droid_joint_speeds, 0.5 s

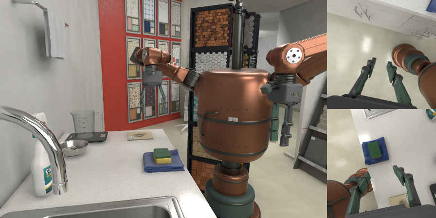R joints 119 97 -91 142 112 -69 24, 448 -245 212, 22 20 -95, 68 -73 0, 81. L joints 139 84 -123 129 118 -73 10, 463 298 183, 0 0 -100, -72 -70 0, 40. Torso joints 384. Camera 1275 392 421, -80 -56 -19, -57 82 0

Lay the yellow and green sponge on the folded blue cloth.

done
